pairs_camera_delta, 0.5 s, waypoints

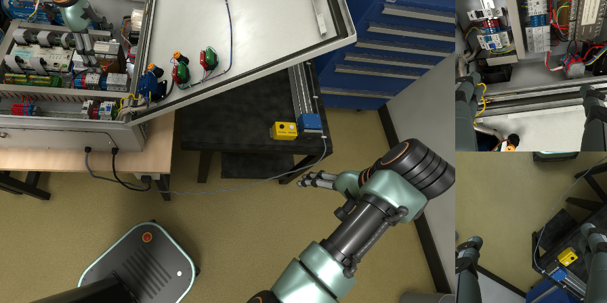R 241 119 557, -15 39 91, -72 -67 17, 126, tips 0 -75 146, 12 74 147, -12 74 147. L -359 -298 673, 6 36 93, 15 -92 35, 126, tips 0 75 145, 12 -74 147, -12 -74 147. Camera 1535, 15 -39 -91

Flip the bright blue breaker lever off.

R: position x=-8 y=+21 z=+50 rotation rx=+0.1 ry=+0.0 rz=+0.0 | L: position x=-8 y=+21 z=+50
